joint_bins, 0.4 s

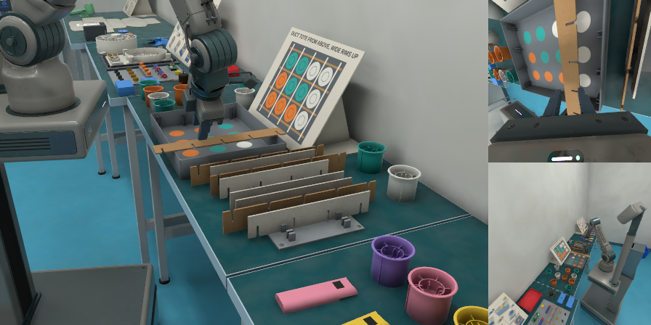R joints 21 36 -13 114 32 60 -72, 425 -128 859, -14 50 -86, 23 -83 -52, 32. Torso joints 493. Base. Camera 423 -1113 1236, 9 90 -43, 99 -10 -1

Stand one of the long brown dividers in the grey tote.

144 162 141 83 138 179 130 74 128 128 128 128
